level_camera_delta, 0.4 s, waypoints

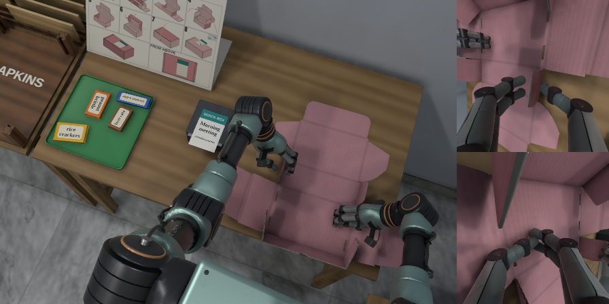R 304 1265 286, -61 79 8, -74 -60 32, 0, tips 0 1 142, 12 4 146, -12 7 145. L 145 1213 425, 36 88 -30, -88 43 22, 23, tips 0 20 145, 12 -19 146, -12 -19 147. Base. Camera 1279, 0 93 36, 100 0 0

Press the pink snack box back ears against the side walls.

R497517498498501498501t500498501i500496499m500492500 L501506501500500499483t500491500i500508500m500510499 B500500500
